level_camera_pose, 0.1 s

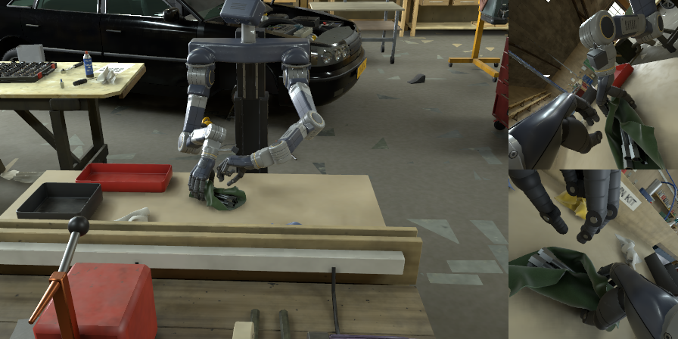R -195 906 1709, 0 100 0, -45 0 -89, 48, tips 15 16 124, 21 80 125, 4 79 125, -13 75 122, -28 77 109. L -112 817 1645, -51 86 -6, 83 47 -31, 16, tips 15 -32 124, 23 -62 125, 6 -63 125, -10 -41 66, -22 -40 59. Base. Camera 1744, 0 43 90, 100 1 0
R451726677500600500455500411048t500500500i500500500m500500500r500500500l500500500 L472704661449586494583547469016t500500500i500500500m500500500r500500500l500500500 B500500500

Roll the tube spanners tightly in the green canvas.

R451727677500600500455500411034t500502500i500497499m500498500r500498500l501499500 Lr500500499
